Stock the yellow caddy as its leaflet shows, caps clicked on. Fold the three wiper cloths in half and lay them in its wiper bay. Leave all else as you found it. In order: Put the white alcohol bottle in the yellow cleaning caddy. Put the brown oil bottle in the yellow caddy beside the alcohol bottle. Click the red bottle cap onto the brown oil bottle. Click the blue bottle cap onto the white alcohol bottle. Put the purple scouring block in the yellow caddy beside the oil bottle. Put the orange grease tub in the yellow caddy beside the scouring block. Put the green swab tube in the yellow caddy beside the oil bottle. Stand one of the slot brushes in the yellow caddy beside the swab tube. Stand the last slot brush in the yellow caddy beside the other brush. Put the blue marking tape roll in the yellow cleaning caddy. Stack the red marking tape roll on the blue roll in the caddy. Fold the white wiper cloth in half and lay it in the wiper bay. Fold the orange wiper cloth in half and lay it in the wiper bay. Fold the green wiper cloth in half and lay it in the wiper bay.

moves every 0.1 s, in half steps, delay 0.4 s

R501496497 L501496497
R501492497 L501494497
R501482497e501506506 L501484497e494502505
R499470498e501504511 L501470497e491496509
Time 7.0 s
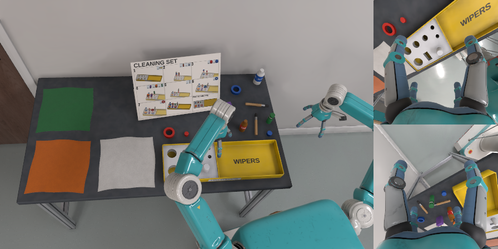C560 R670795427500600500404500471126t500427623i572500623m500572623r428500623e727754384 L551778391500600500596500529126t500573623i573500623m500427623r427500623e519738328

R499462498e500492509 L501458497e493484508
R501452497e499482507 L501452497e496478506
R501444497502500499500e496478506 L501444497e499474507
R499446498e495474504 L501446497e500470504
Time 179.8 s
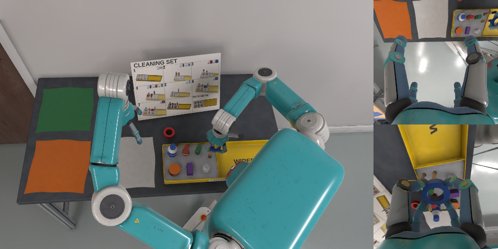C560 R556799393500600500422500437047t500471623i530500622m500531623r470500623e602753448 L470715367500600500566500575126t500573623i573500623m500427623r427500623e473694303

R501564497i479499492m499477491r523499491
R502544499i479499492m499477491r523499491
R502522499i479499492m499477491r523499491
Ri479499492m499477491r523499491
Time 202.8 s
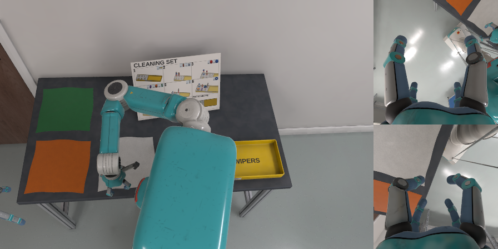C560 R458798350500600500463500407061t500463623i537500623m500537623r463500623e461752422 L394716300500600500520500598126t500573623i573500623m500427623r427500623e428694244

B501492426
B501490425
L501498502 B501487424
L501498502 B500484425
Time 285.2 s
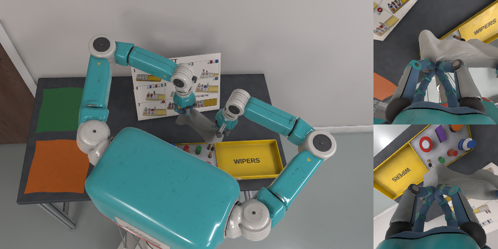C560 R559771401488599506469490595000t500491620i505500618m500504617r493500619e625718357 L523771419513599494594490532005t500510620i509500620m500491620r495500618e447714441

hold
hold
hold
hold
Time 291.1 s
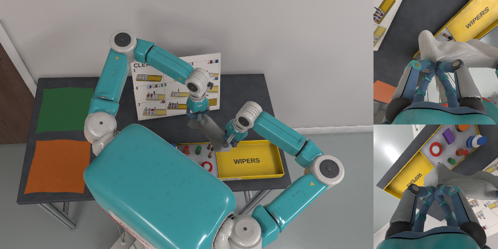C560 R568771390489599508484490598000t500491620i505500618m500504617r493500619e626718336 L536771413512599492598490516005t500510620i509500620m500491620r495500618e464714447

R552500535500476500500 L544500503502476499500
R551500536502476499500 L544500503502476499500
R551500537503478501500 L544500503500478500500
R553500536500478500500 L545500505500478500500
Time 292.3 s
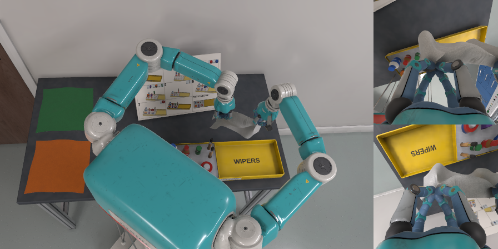C560 R601773412486599502441490580000t500491620i506500618m500504618r493500619e623723340 L564773417514599498579490560004t500509620i509500620m500492620r495500618e487715440

R535526527501484497500 L529524506499482498500
R527540523502490499500 L522538509
R519550517 L514550511
R511548513 L506548508
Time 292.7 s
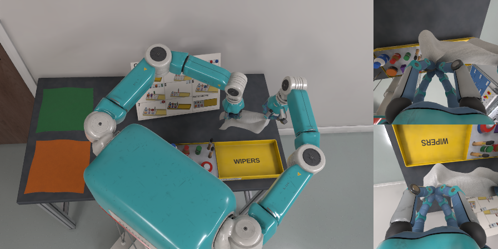C560 R612775420485599499428490569000t500491620i506500618m500504618r493500619e616724347 L572775418514599501568490572003t500509620i509500620m500492620r495500618e494716436

R504538509 L501540506
R503532507 L500536504
R502524504e437512530 L500534504
R498510501e465504519 L500530504
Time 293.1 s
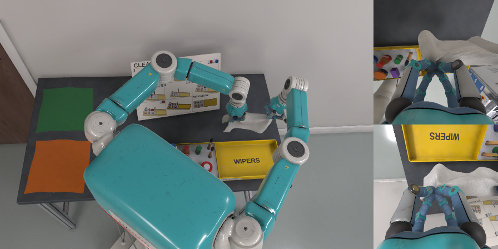C560 R618785424485599499424490564000t500491620i506500618m500504618r493500619e606728355 L577784421514599501564490576003t500509620i510500620m500492620r495500618e499722433

L499520503
R501498497
hold
L497498499500498500500
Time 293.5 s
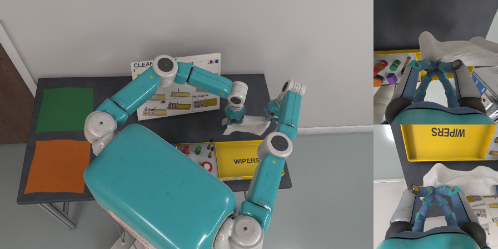C560 R618792425486599499424490564000t500491620i506500618m500504618r493500619e595732361 L577793422514599501564490576003t500509620i510500620m500492620r495500618e500727433

hold
hold
L499496498
hold
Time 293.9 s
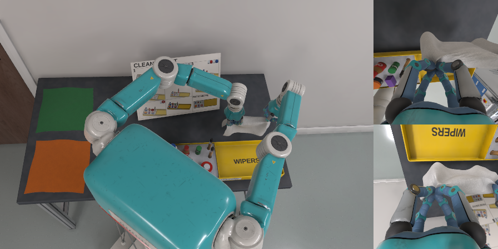C560 R618792425486599499424490564000t500491620i506500618m500504618r493500619e594732361 L578795423514599501564490576003t500509620i510500620m500492620r495500618e500728432

hold
hold
hold
hold
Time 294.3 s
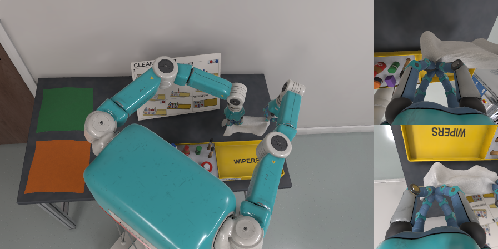C560 R618792425486599499424490564000t500491620i506500618m500504618r493500619e594732361 L577795423514599501563490577003t500509620i510500620m500492620r495500618e500729432

hold
hold
hold
hold
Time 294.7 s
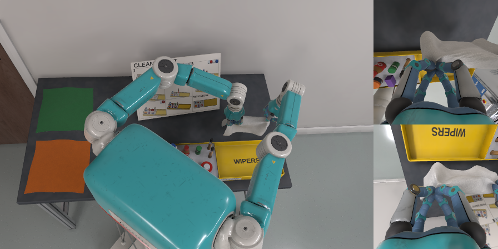C560 R618792425486599499424490564000t500491620i506500618m500504618r493500619e594732361 L577795423514599501563490577003t500509620i510500620m500492620r495500618e500728432

hold
R499498498 L499498498
R499506498502500499500e535510481 L498504496
R500516496506500499500 L499514494
R502526490510500502500 L500524491
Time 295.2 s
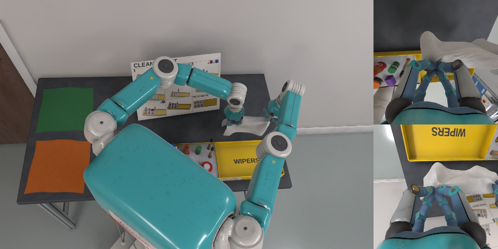C560 R619792425486599499424490564000t500491620i506500618m500504618r493500619e594732361 L577795423514599501563490577003t500509620i510500620m500492620r495500618e500728432

R499532489512500503500 L500530491
R498534492512500503500 L498532492
R500534491512500503500 L499532489
R501536488513500500500 L499532485
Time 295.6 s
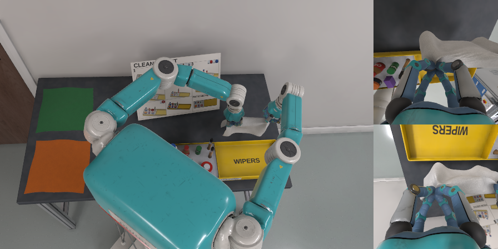C560 R619795425486599502424488564000t500491620i506500618m500504618r493500619e602734357 L578797422514599501563490577003t500509620i510500620m500492620r495500618e500729432

R501536488513500500500 L499530485
R499532485512500501500 L500528482
R500530482510500502500 L500528478498500501500
R502528477503500501500 L500524473496500500500
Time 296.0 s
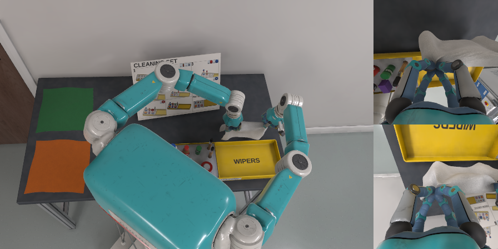C560 R619803424485598511424481563000t500491620i506500618m500504618r493500619e612741348 L578805420514599501563490577003t500509620i510500620m500492620r495500618e501734431

R502526472 L501520470
R499524471496498500500 L500520469497500499500
R502520468 L500520469497500499500
R502520468496500500500 L501520470496500500500
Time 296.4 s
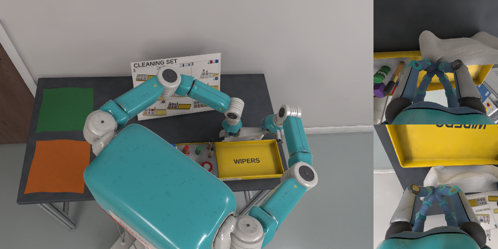C560 R620811421485597519425476561000t500491620i506500618m500504618r493500619e619747340 L578812416514599500563491577003t500509620i510500620m500492620r495500618e503738429

R502520468e515504480 L501518470496500500500
R502520468496500500500 L500518469
R501518466496500500500 L501518466497500499500
R501518466495500498500 L501516466496500500500
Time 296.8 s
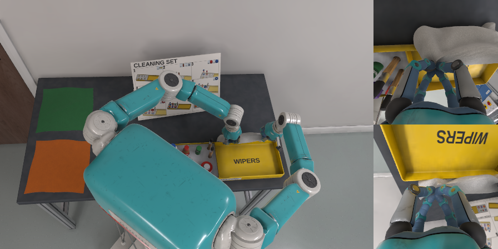C560 R620816414485598516424478561000t500491620i506500618m500504618r493500619e622750336 L578817409514599497564493577003t500509620i510500620m500492620r495500618e504741427

R501516466495500498500 L502514468496500500500
R501514466494500501500 L501514466496500500500
R502514463494500501500 L501512466495500498500
R502514463493500499500 L503512465495500498500
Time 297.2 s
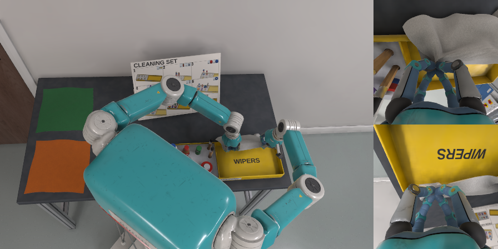C560 R621821407485598513424480562000t500491620i506500618m500504618r493500619e625752331 L579822403514599495563495577003t500509620i510500620m500492620r495500618e506745424

R502512463493500499500 L501512466496500500500
R503512465493500499500 L501512466496500500500
R502514463493500499500 L501512466496500500500
R500514464493500499500 L501514466496500500500
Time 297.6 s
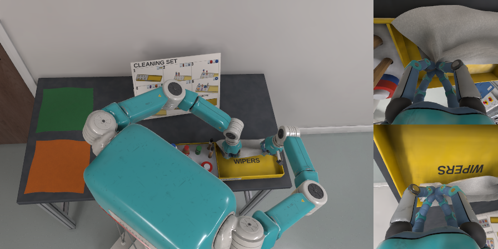C560 R621825400485599508424483563000t500491620i506500618m500504618r493500619e627753326 L580825395515598491564498577003t500509620i510500620m500492620r495500618e507748421

R501514466496500500500 L501516466
R502516468496500500500 L502516468497500499500
R502518468496500500500 L501516470496500500500
R501514475 L499514476
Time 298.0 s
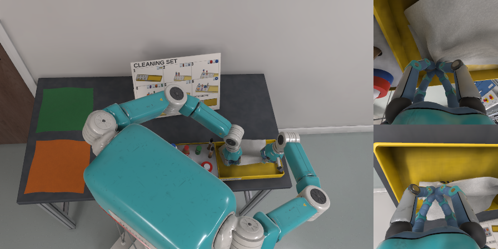C560 R622829392486599503424488564000t500491620i506500618m500504618r493500619e629754322 L580829388515598487564500577003t500509620i510500620m500492620r495500618e509751418

R500510482497500499500 L500508482497500499500
R499504489 L499502489
hold
L499498498
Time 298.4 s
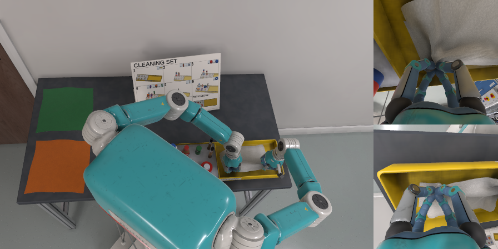C560 R623833385486599499424490565000t500491620i506500618m500504618r493500619e630756318 L581833381515598485564503577003t500509620i510500620m500492620r495500618e510754414

hold
R500496500 L500498500
R500492504 L498492505502498499500
R498486510503498501500 L497486508
